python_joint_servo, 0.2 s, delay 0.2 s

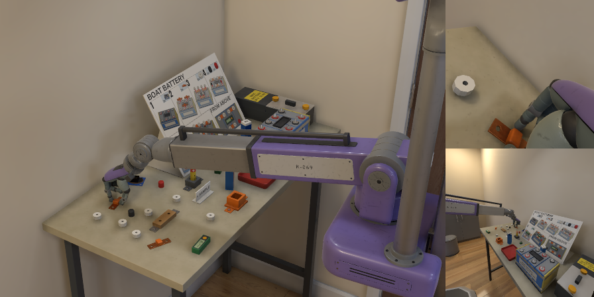R joints -1 79 222 2 -42 -4, 851 35 16, 0 0 -100, 100 6 0, 7, tips 15 30 122, 15 67 123, 6 37 87, -9 31 78, -19 32 70. Torso joints 697. Base. Camera -220 1504 1245, 37 -78 -50, -90 -44 0
arm.servo_j([-0.019, 1.385, 0.222, 0.036, -0.737, -0.061])
arm.gripper.move(0.007)
arm.move_thumb(0.015, 0.030, 0.122)
arm.move_index(0.015, 0.067, 0.123)
arm.move_middle(0.006, 0.037, 0.087)
arm.move_ring(-0.009, 0.031, 0.078)
arm.move_little(-0.019, 0.032, 0.070)
torso.move(0.697)
base.move(0.000, 0.000, 0.000)

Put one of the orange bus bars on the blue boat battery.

arm.gripper.move(0.000)
arm.move_thumb(0.015, 0.036, 0.122)
arm.move_index(0.016, 0.061, 0.123)
arm.move_little(-0.018, 0.033, 0.071)
